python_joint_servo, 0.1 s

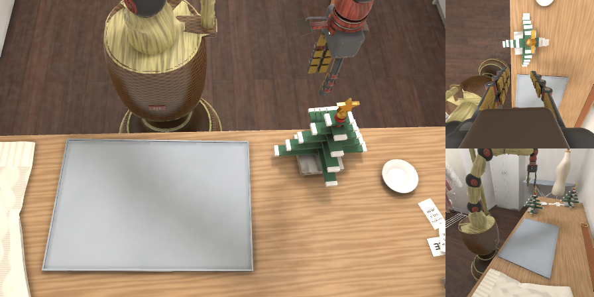R joints -48 12 12 70 0 85 -47, 435 447 360, 1 0 -100, 100 8 1, 53. Torso joints 148. Base. Camera 955 174 1080, -43 5 -90, 3 100 4
arm.servo_j([-0.838, 0.214, 0.215, 1.223, -0.004, 1.477, -0.812])
arm.gripper.move(0.053)
torso.move(0.148)
base.move(0.000, 0.000, 0.000)

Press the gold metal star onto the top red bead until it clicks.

arm.servo_j([-0.873, 0.137, 0.219, 1.284, -0.005, 1.495, -0.778])
